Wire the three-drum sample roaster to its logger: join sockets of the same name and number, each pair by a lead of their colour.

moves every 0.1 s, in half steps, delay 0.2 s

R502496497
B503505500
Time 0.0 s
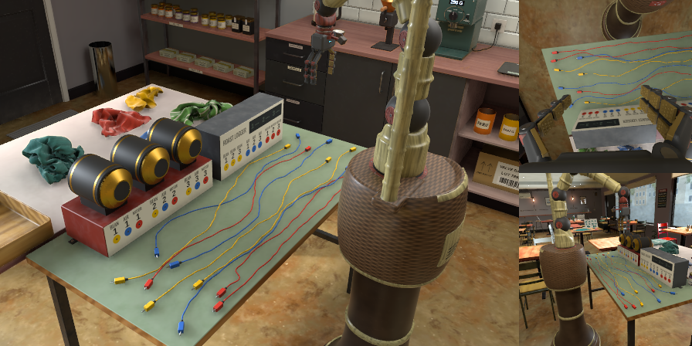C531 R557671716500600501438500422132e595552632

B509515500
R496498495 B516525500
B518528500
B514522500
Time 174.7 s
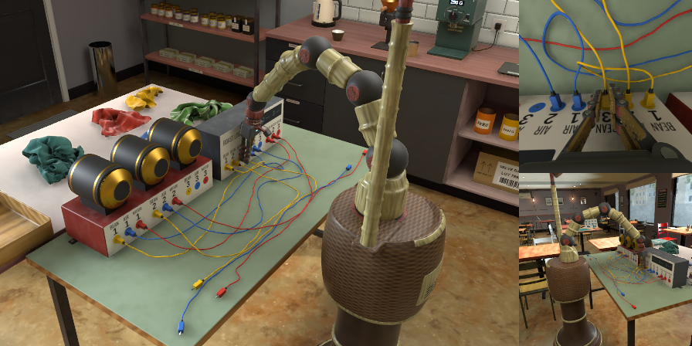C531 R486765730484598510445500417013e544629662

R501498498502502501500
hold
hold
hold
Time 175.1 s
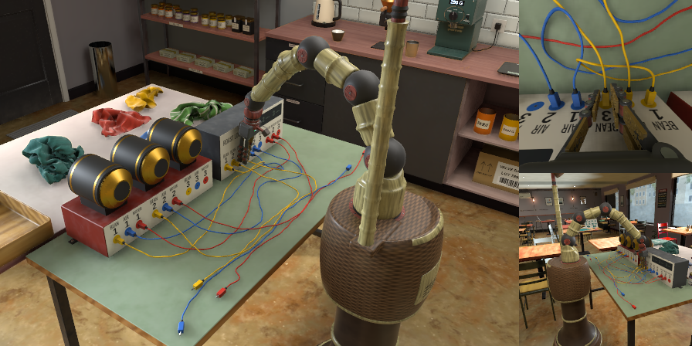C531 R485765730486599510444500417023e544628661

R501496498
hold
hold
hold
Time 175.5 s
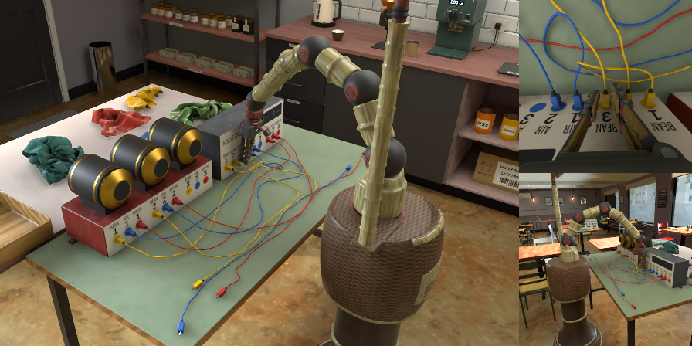C531 R485764730485598510444500417023e544627661

R510482492
R518468484502498501500
R523454467502492501500
R520454446500484500500
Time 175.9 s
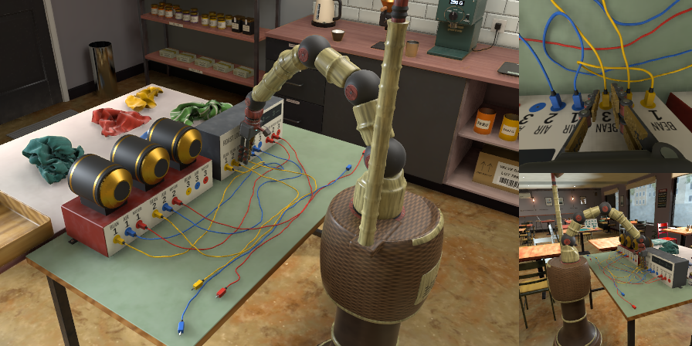C531 R486763729485598510444500417023e546624659

R505466421498478499500
R488486400498476499500
R480500387498474499500
R478502383500474500500
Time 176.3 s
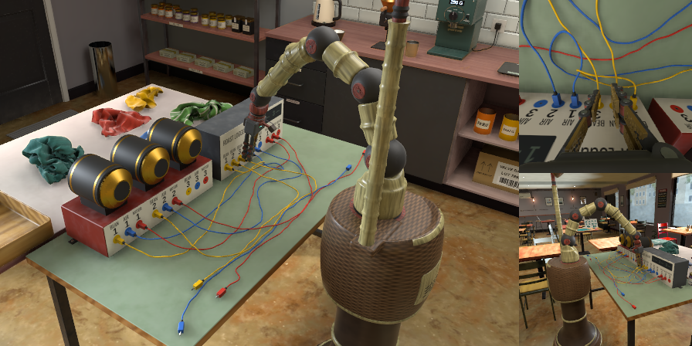C531 R488756714483598508457500410023e549616650

R478500383500474500500
R479502382497474501500
R478502383497472501500
R480502384497472501500
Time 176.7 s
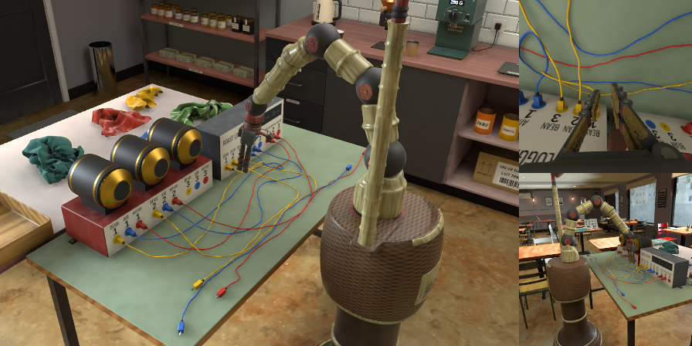C531 R483757689482598506474501403023e548611639

R480502384498474499500
R480502384497474501500
R478502383499474502500
R480502384499474502500
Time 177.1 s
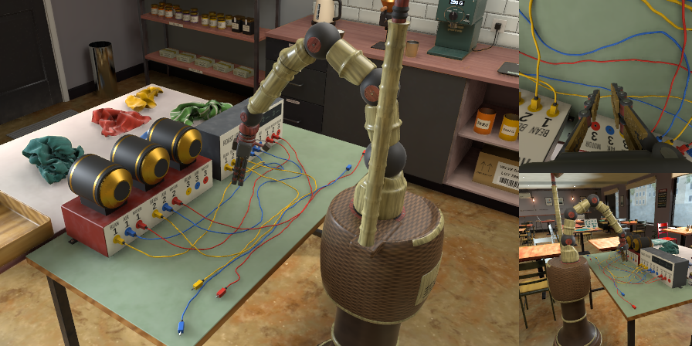C531 R478758668482598503491501400023e546609628

R479500386497472501500
R480502384497472501500
R479502386497474501500
R480502384497474501500
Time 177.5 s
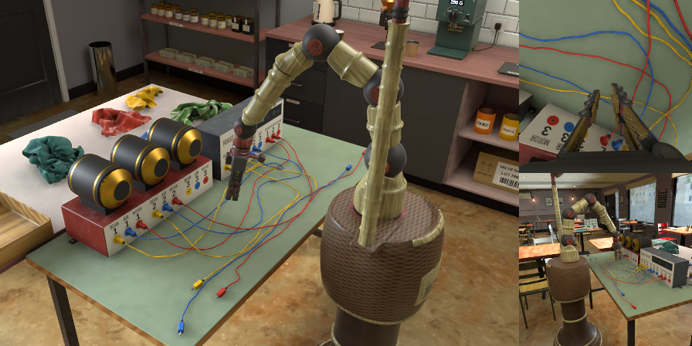C531 R472759641482598499513501401023e543608618

R477502385497474501500
R478502383497474501500
R478502383497472501500
R480500384499472502500
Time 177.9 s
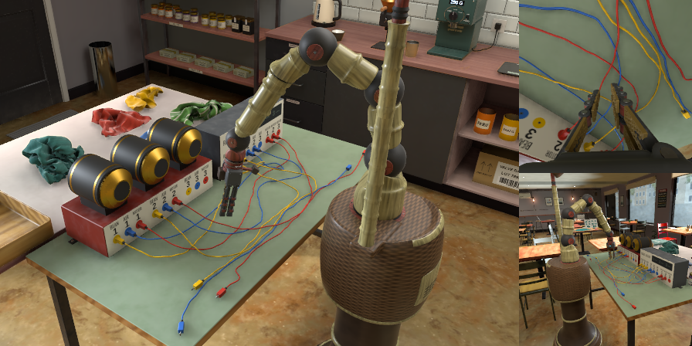C531 R468760620483598496529501404023e540608607

R479500386499474502500
R479500386497474501500
R477502385497474501500
R477502385497474501500
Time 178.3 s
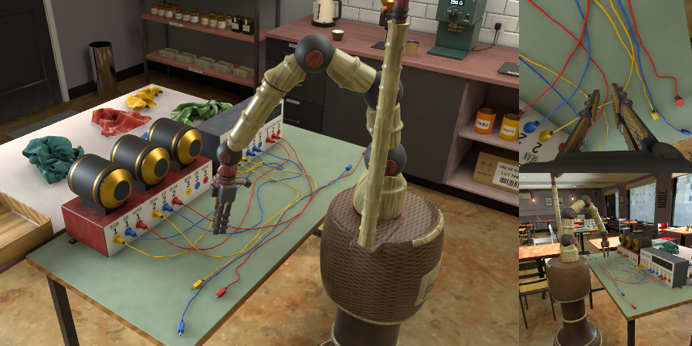C531 R463761596484598493547501412023e536610596

R478504383497472501500
R479506386497472501500
R481514397497474501500
R483522411497474501500
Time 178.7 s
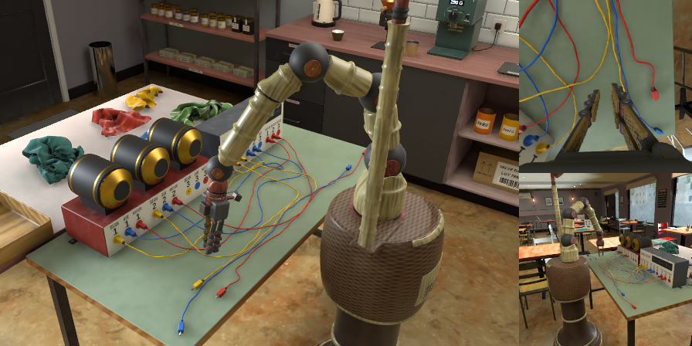C531 R457763571486598489563501423023e532614585

R490528437497478501500
R493526461499482502500
R497518483499490502500
R499510494
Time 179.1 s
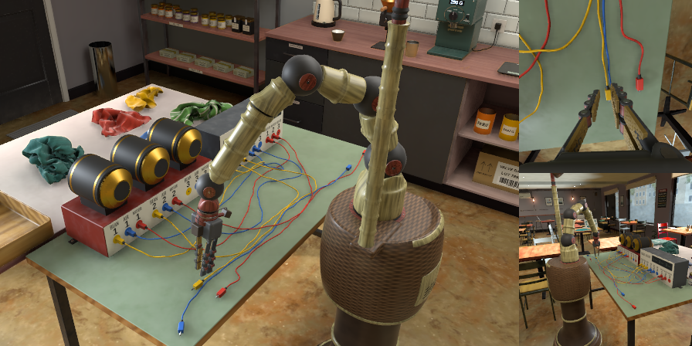C531 R454768555489599487575500434023e527620578

hold
hold
hold
hold
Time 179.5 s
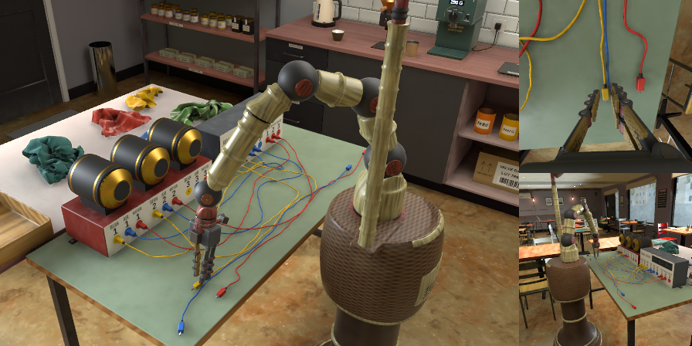C531 R453770553488598486577500437023e526621578

hold
hold
R505496503
R505496503500498500500
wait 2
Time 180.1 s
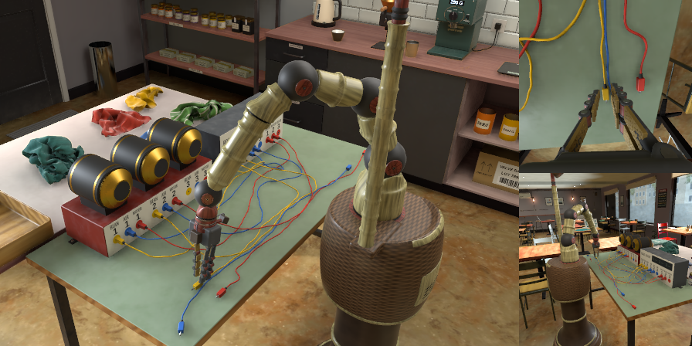C531 R454770554489598486578500437023e526621578

R503504499
R503510499500498500500
R503518499500496500500
R503522499499496502500
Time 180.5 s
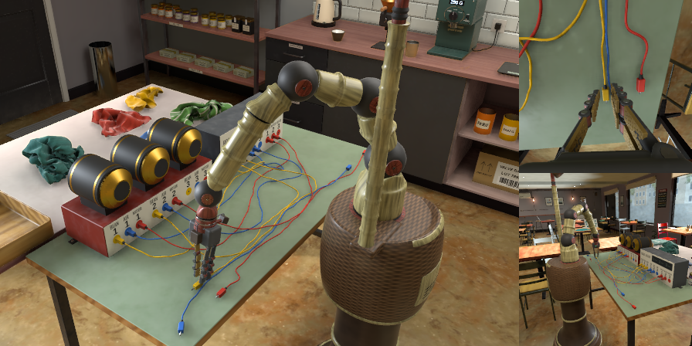C531 R454772554489598486578500438023e525622578

R503518499499496502500
R503510499
hold
hold
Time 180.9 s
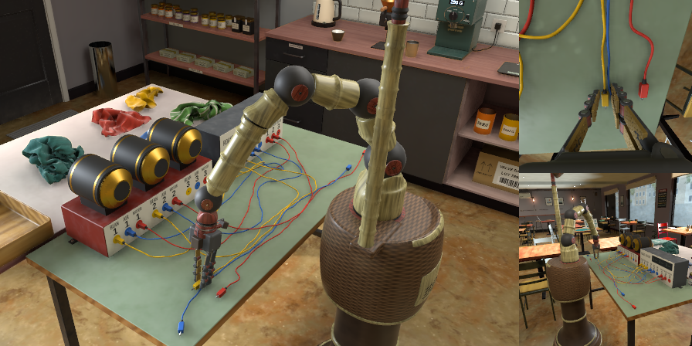C531 R453776554489598486580500440023e523625578

R503500499500500500477
hold
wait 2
R502498501
hold
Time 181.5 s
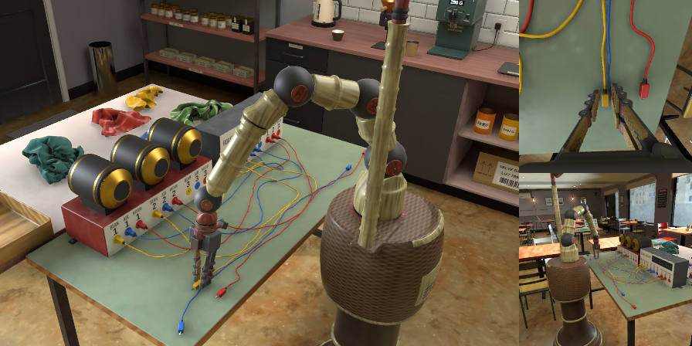C531 R454776553489598485580500440020e523625577

hold
hold
hold
hold
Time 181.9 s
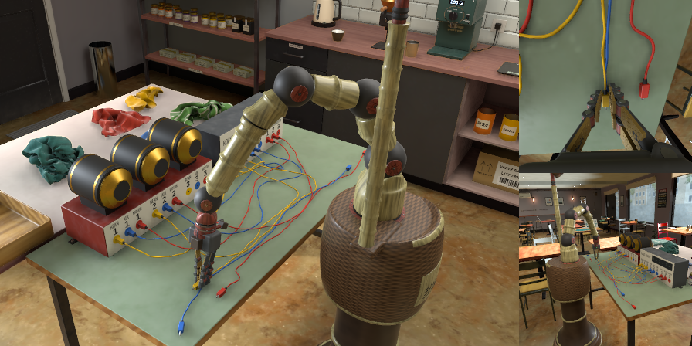C531 R453776554489598485580500440014e523625578

hold
hold
hold
R504474501
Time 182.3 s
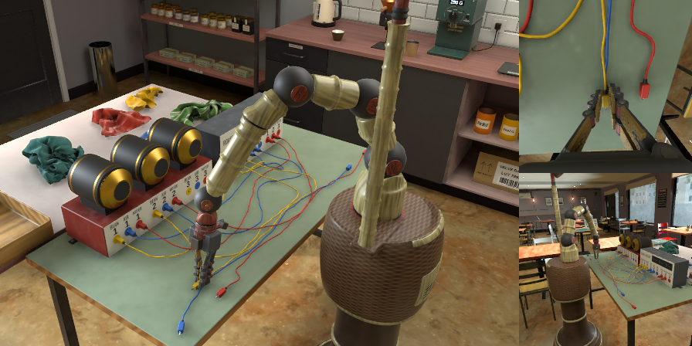C531 R453776554489598485580500440013e523625578

R501448503500502500500
R490420510500510500500
R477416523500522500500
R454438546500532500500
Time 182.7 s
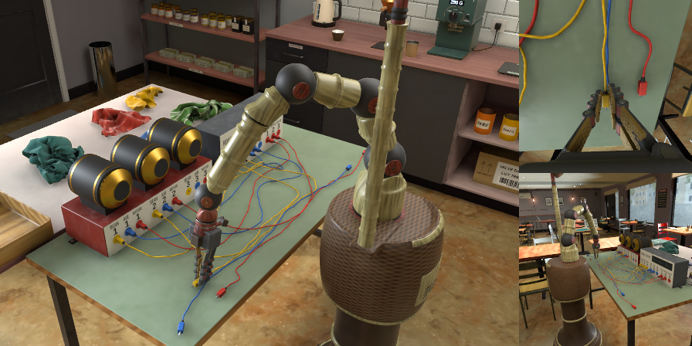C531 R453768554488598486578500437013e527619579

R432466567501538498500
R425488582501540498500
R426492590502540501500
R439492599501540503500
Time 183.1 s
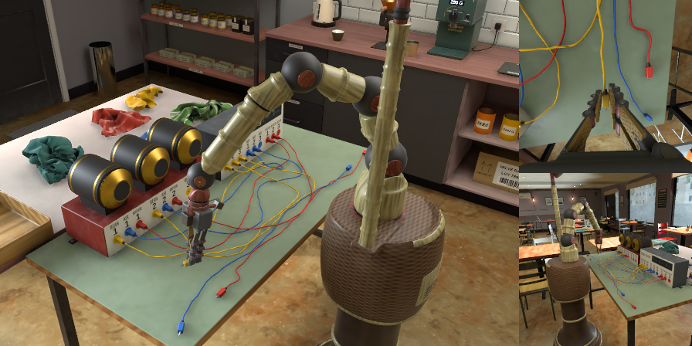C531 R440759567486598489560499420013e524618585

R454488607501540503500
R469488612502540501500
R484490615502540501500
R498492617502542501500
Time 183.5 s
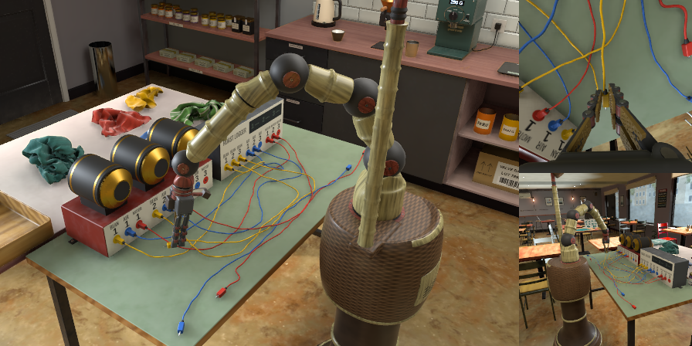C531 R429758589483598493534499406013e520620594

R509492618502542501500
R520492616502540501500
R529492614503540499500
R536494614503540499500
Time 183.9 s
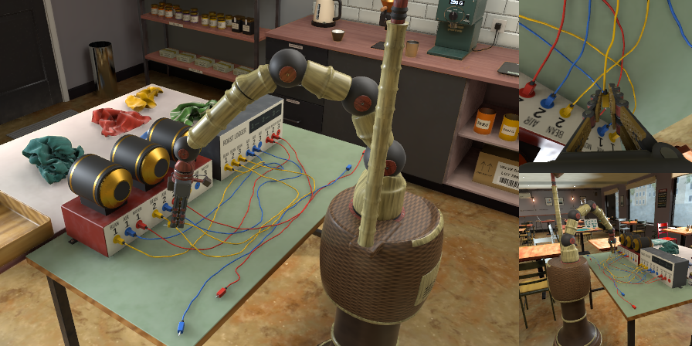C531 R430757610482598497509499400013e521619605

R540494612501540498500
R543496611500540500500
R541498610502540501500
R537510602503540499500
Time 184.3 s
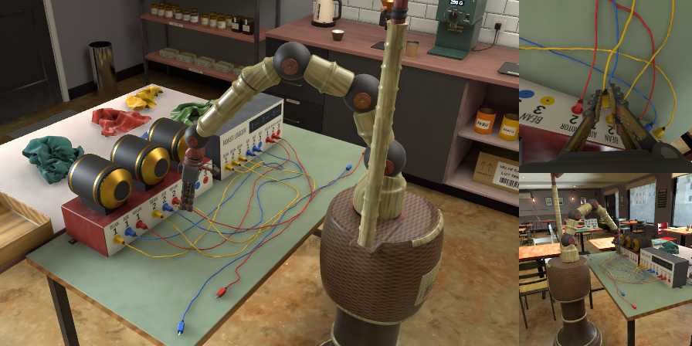C531 R437757634482598503480499402013e525618614

R527520591503538499500
R513530569501534498500
R502530547501528498500
R496524524503516499500
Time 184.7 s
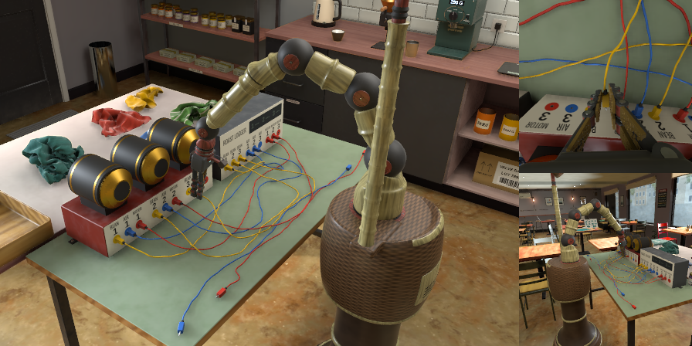C531 R443761656484598508451499413013e525620623

R496512509502506501500
R502502501
hold
hold
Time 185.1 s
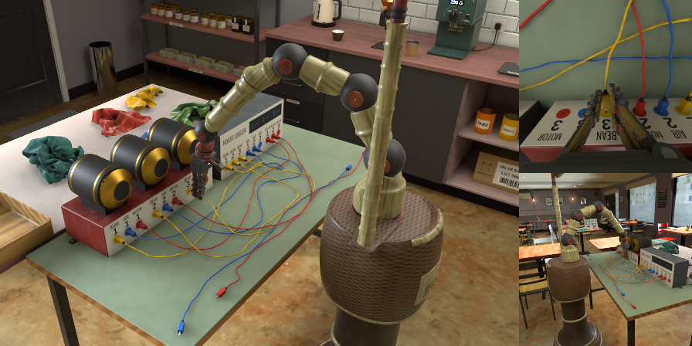C531 R442765659485598510444500417013e523624624

hold
R499496502
R495496504
R494496505502500501500
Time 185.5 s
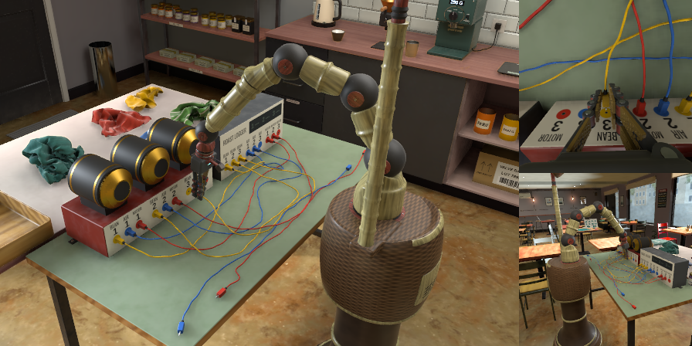C531 R442765660485598510444500417013e523624625

R493496507
R493494507
R492494509501500503500
R489494509502500504500
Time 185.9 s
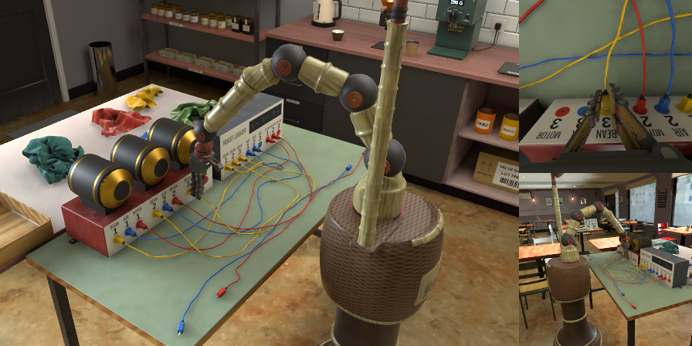C531 R440764661485598510444500417013e522625625

R485490511504500505500
R485488511504500505500
R481488514503500507500
R477488516
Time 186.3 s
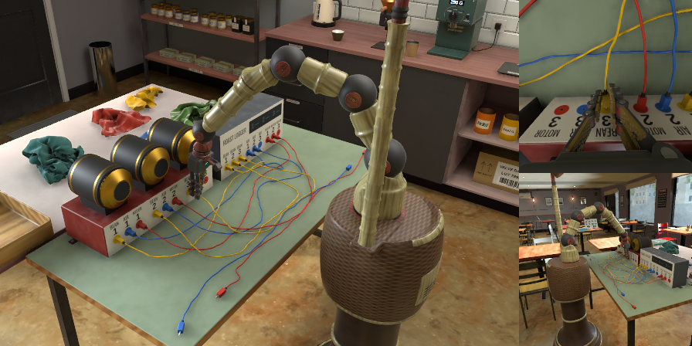C531 R439765661485598511444501417013e521626625

R477488516504500508500
R473486518
R471486521
hold
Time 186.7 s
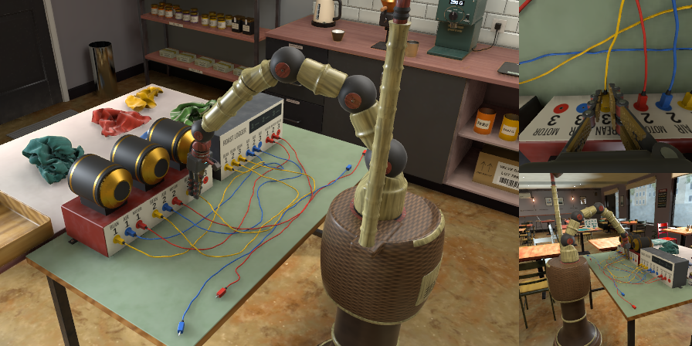C531 R439765662485598511444501417013e520627626

R472486520505500511500
hold
hold
R490490508502500504510
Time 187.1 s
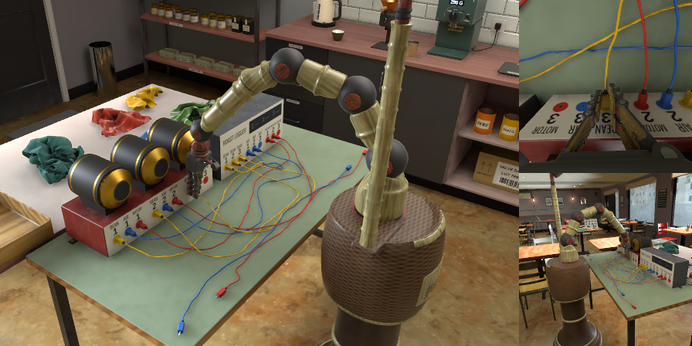C531 R438765663484598511445500417013e520627626

R499496502500500500500
R500496500
R500498500501502503500
hold
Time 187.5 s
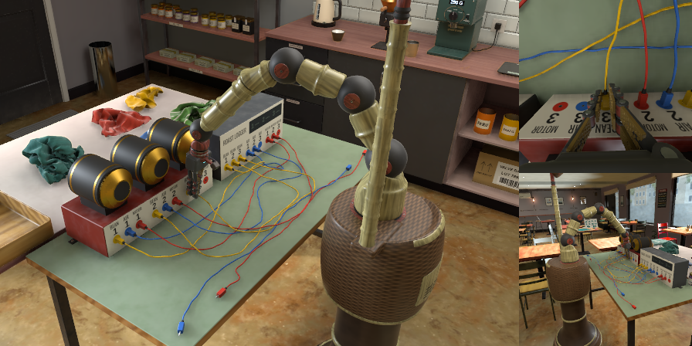C531 R438765663486599510445500417013e520627626

hold
hold
hold
hold
